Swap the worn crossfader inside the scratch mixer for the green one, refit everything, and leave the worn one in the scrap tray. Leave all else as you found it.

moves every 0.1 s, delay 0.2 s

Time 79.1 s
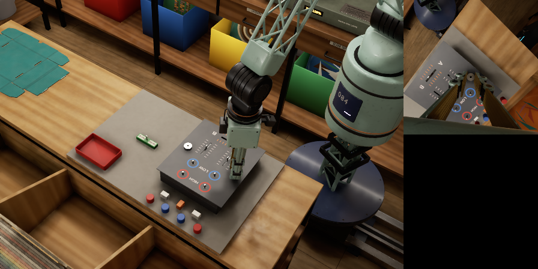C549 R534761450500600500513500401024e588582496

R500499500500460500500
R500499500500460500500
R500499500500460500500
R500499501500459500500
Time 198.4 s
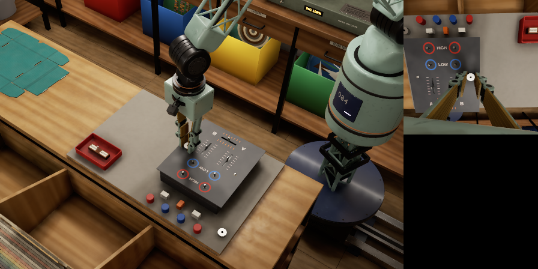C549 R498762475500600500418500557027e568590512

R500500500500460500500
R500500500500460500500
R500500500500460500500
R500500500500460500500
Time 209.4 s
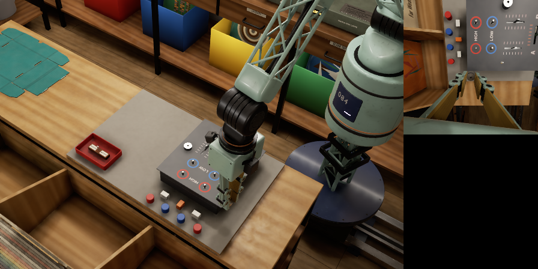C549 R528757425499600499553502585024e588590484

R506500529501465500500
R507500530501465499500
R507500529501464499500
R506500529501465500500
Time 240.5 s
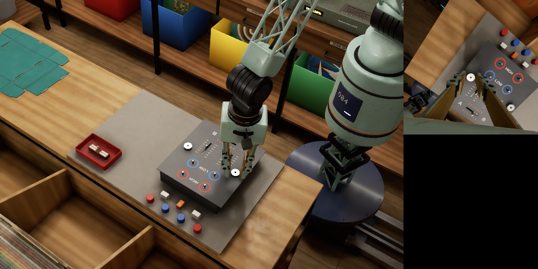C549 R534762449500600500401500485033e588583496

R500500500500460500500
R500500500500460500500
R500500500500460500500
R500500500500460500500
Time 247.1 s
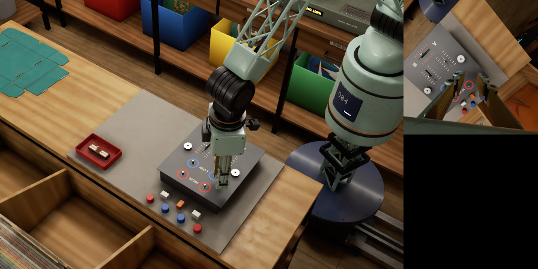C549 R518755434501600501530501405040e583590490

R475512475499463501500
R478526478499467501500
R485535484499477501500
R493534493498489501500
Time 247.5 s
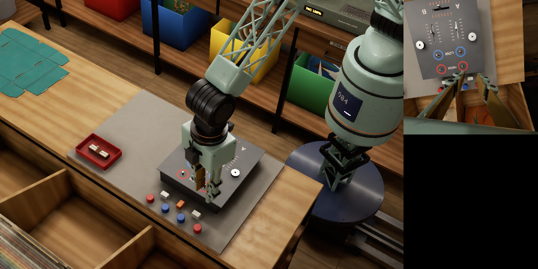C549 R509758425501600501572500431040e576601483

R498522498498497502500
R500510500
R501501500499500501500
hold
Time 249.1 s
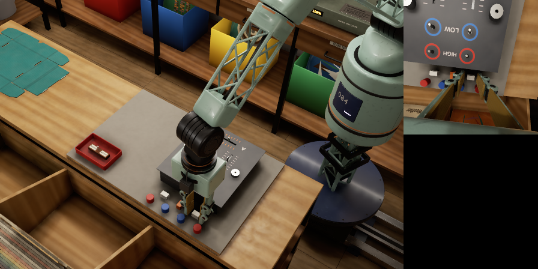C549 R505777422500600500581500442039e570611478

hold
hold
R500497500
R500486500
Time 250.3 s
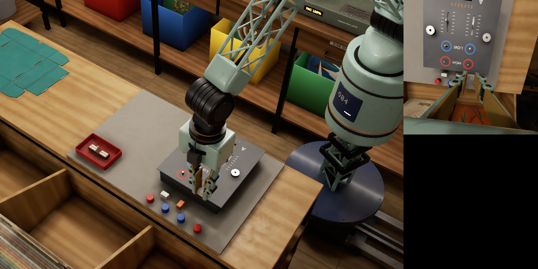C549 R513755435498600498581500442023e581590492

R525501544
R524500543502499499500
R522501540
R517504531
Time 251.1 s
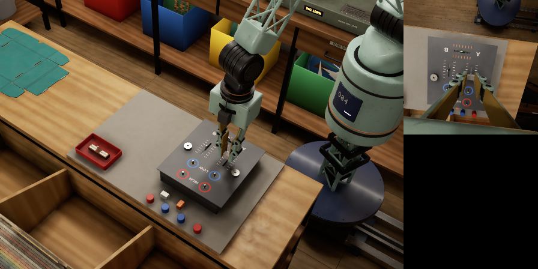C549 R529757463499600499582500442023e587578506

hold
hold
hold
hold
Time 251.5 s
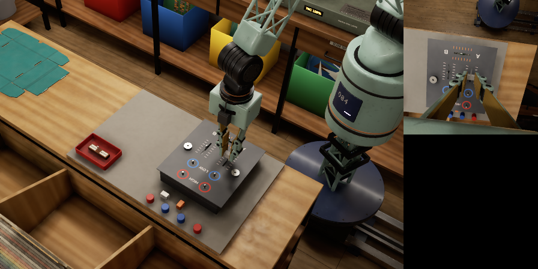C549 R529757463500600500582500442023e587578505

R500501500
R500505500
R500508500
R500506500
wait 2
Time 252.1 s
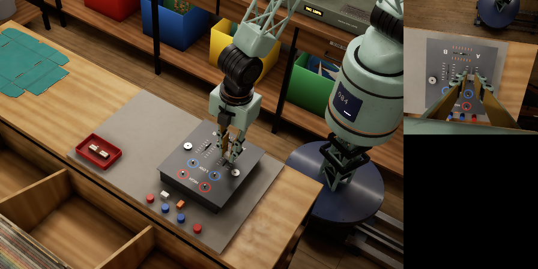C549 R529760463500600500582500442023e586580504

R500505500
R500509500
R500511500
R500512500
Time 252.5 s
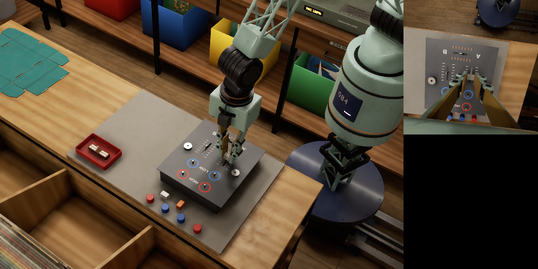C549 R529761463500600500582500442023e585580504

hold
hold
R500507500
R500501500
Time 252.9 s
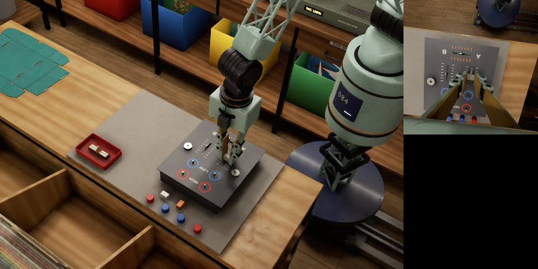C549 R529761463500600500582500442023e585580504

R500500500
hold
hold
R500500500500500500513
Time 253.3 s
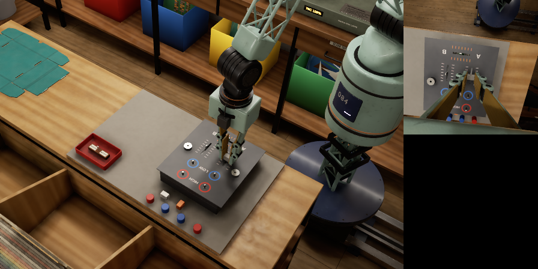C549 R529761463500600500582500442023e585580504

hold
hold
hold
hold
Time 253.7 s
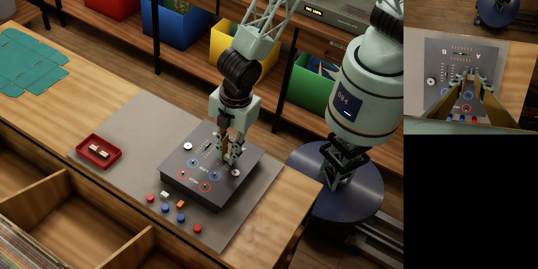C549 R529761463500600500582500442035e585580504

hold
R500493500
R499481499
R490476494500500500504
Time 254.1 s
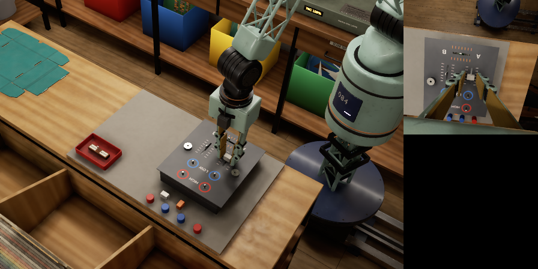C549 R529759463500600500582500442036e585580504

R473483486
R461493479
R457499476
R456500476
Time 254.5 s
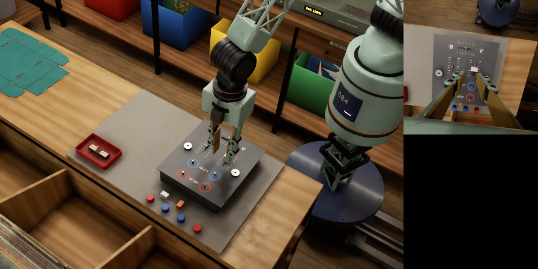C549 R517752457501600500582500442040e584580505

R455501476
R455501476
R455501475
R456504475499499502500
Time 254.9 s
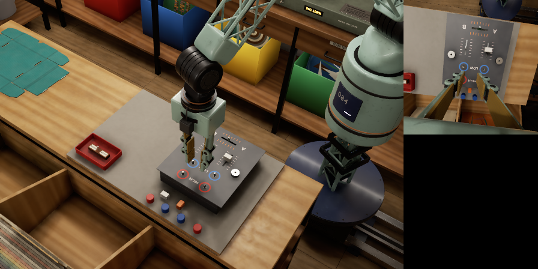C549 R498752447502600501582499442040e574592499

R457507476
R467518482
R483535491
R495541497
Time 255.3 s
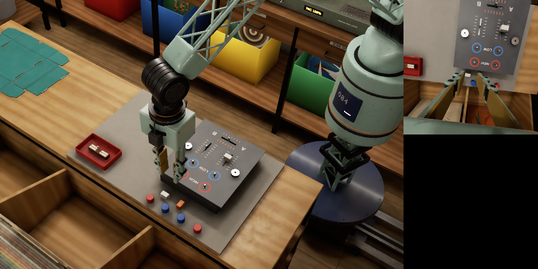C549 R483755439502600501582499443040e563606494

R499535499
R500521501
R500509501
hold
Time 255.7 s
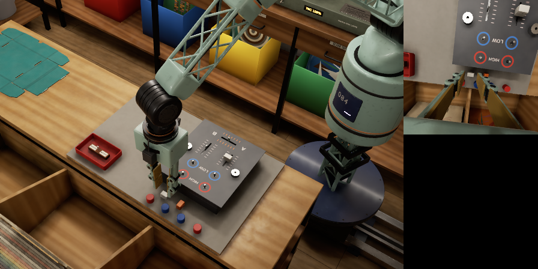C549 R482770438501600500582500443040e559613491

hold
R500508499
R500515500500501500500
R500517500
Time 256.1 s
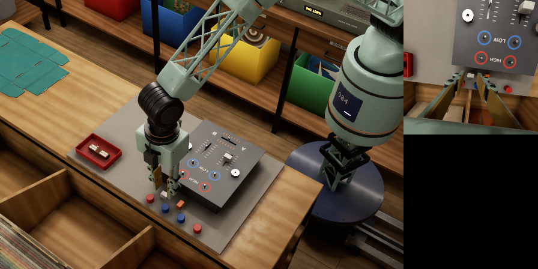C549 R482771438500600500582500443040e559613491

R500513500
R500507500
R500503500
hold
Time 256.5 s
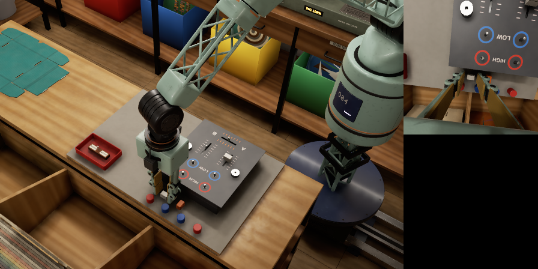C549 R482777438500600500582500442040e557617489

R500500500500500501460
hold
R500499500500500500500
hold
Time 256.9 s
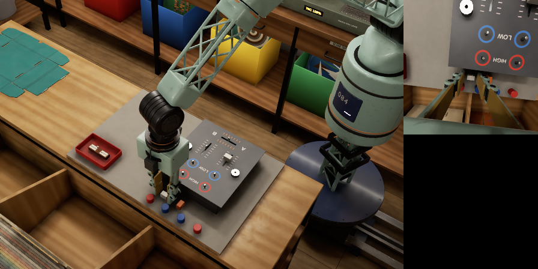C549 R482777438499600500582501442026e557616489

hold
hold
R500498500
R500487500
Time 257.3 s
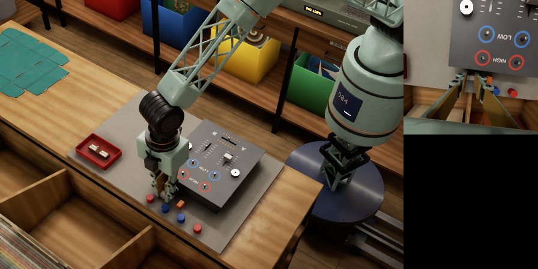C549 R482777438500600500582500442023e557616489

R501474500
R503462503
R506458507
R515464518
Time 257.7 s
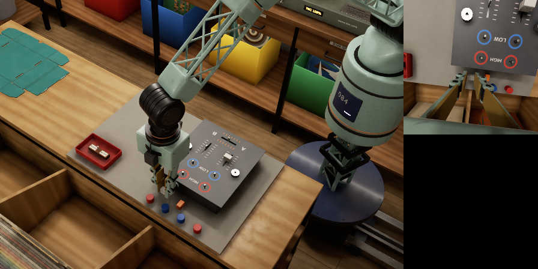C549 R482767439499600500582501442023e561610492

R523476529
R529489536
R531496538
R532500538
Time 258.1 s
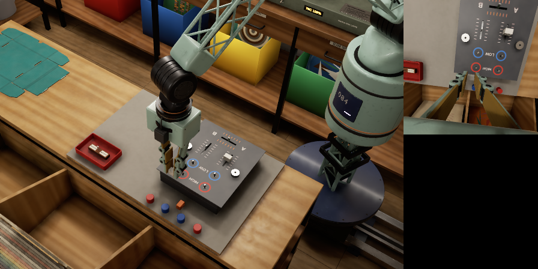C549 R491755450498600499582501442023e569595500

R532501539
R532500539
R530501537
R523504528
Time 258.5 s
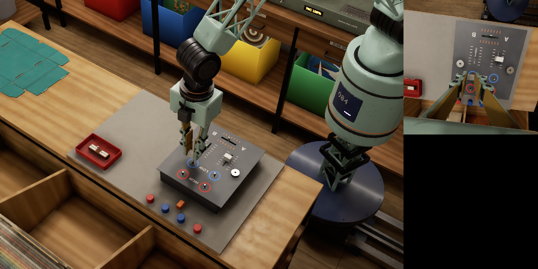C549 R505755466498600499582501442023e576584509

R515507518
R507506508
hold
R499500500
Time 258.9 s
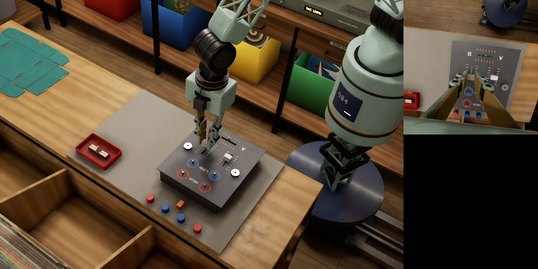C549 R513757475499600500582500442023e578581513

hold
hold
hold
R501500500
R501501501
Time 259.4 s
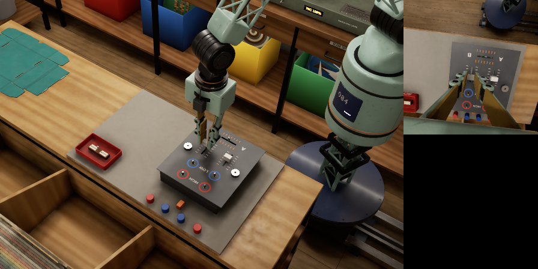C549 R513757475500600500582500442023e578581512

R501504501
R500507500
R499506500
R500503500
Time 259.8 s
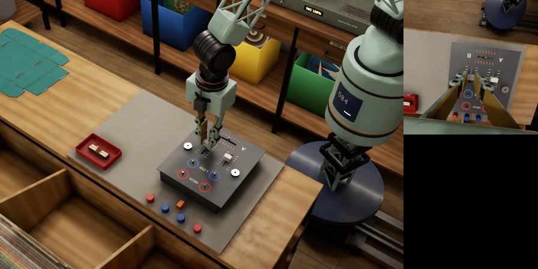C549 R513759475500600500582500442023e577582512

hold
hold
R500504500
R500509500
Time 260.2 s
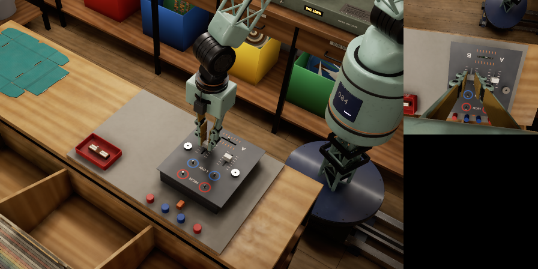C549 R513760475500600500582500442023e577582512

R500512500
R500512500
R500512500
hold
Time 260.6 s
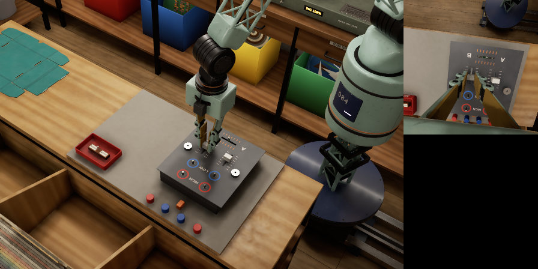C549 R513761475499600500582501442023e576583511

R500507500
R500501500
R500500500
hold
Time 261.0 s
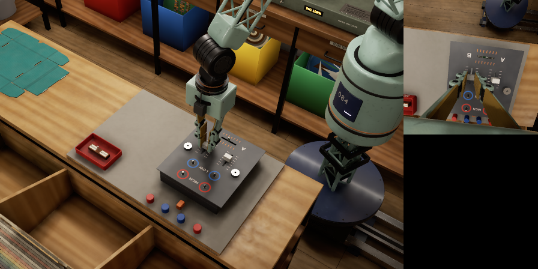C549 R513761475499600500582501442023e576583511

hold
R500500500500500500513
hold
hold
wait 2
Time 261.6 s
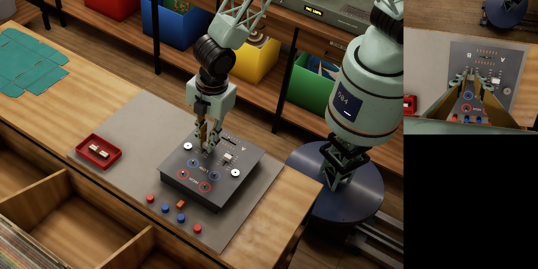C549 R513761475499600500582501442028e576583511

hold
R500493499
R499481497
R495477487500500500496
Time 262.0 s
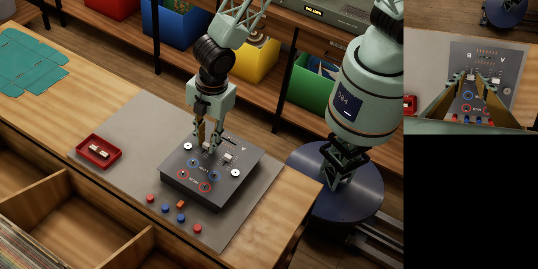C549 R513760475499600500582501442036e577583512

R488483471
R483493458
R481498453
R481500452
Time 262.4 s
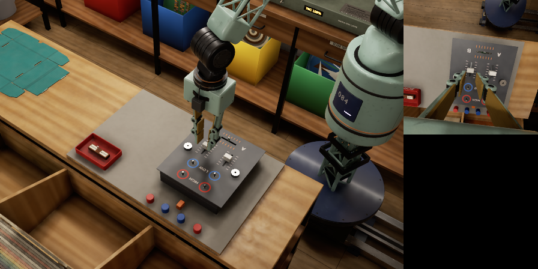C549 R509753467499600500582500442032e578583508

R481502452499499500500
R481505453
R481510454
R484521460
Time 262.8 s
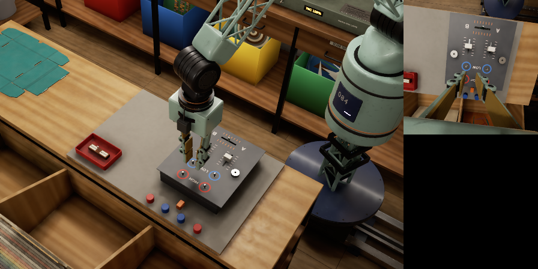C549 R501752446501600501582500443032e573594496

R488533470
R493538481
R496533491
R499521498
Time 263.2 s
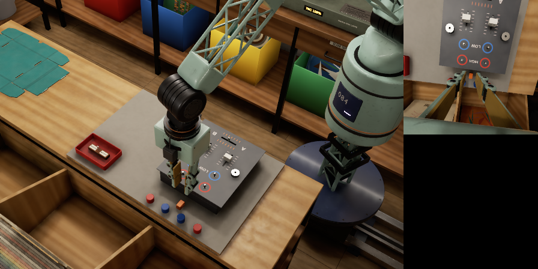C549 R494764431501600502582500443032e567607486

R500510500
hold
hold
hold
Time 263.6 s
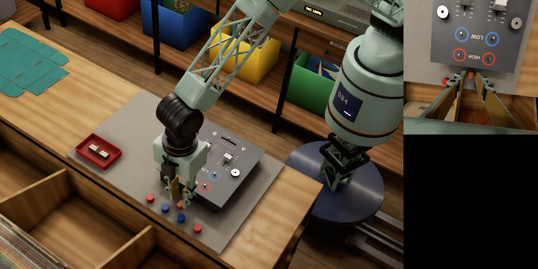C549 R494770430500600500582500443032e566610485

R500508500
R500515500500501500500
R499517500
R499513500
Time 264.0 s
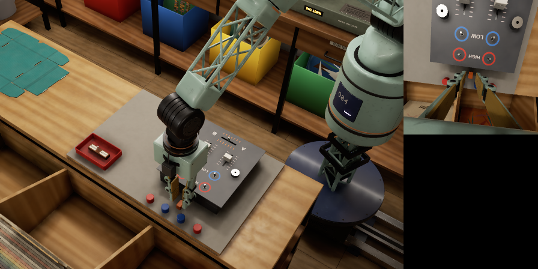C549 R494773430500600500582500442032e565611485

R500507500
hold
hold
R500499500500501500468
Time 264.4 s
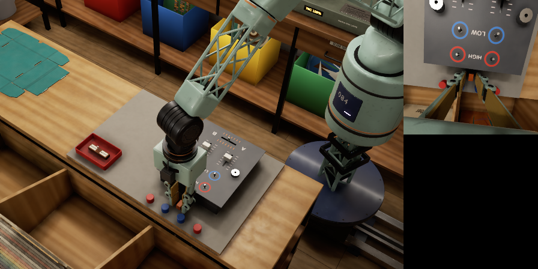C549 R494777430500600500582500442032e563614484

hold
R500500500
hold
hold
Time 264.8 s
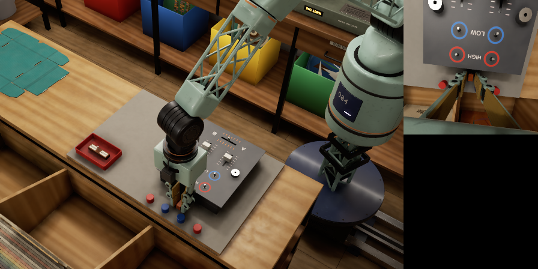C549 R494777430500600500581500441015e564613484

hold
R500498500
R500486500
R500471500
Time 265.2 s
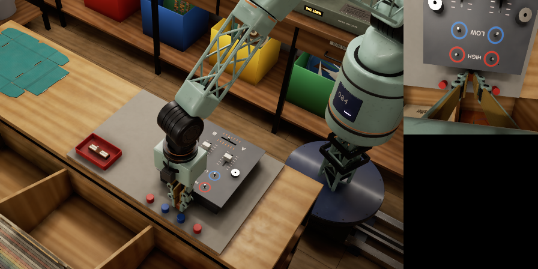C549 R494776430500600500581500441014e564613484

R503458504
R507455511
R516465524
R524480536
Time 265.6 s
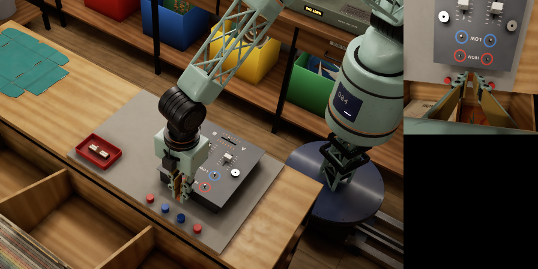C549 R496759433499600499581500441014e569603489

R529494543501499499500
R530498545
R530500544
R530500545
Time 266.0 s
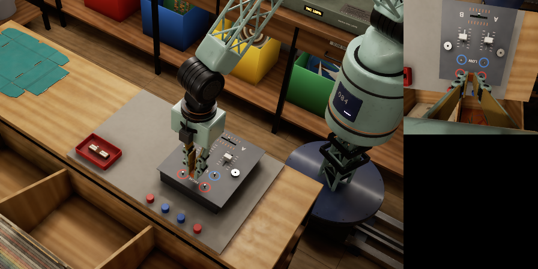C549 R507755449498600498582501442014e577588499

R530500545
R530501545
R530501545
R529501543
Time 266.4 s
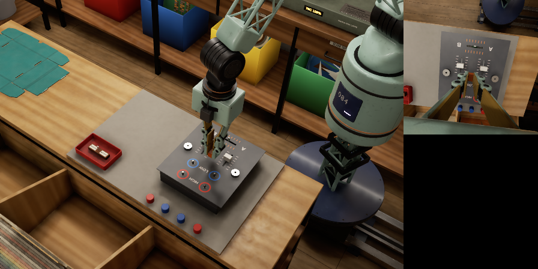C549 R520756468498600499582501442014e583579509

R523503533
R515506522
R507506510
R502503503501499499500
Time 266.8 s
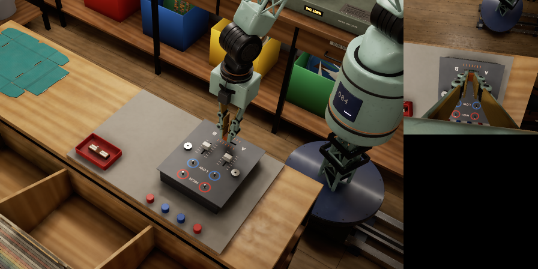C549 R531757483499600499582500442014e587573517

R500501500
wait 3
R500501500
R500504500
R500508500
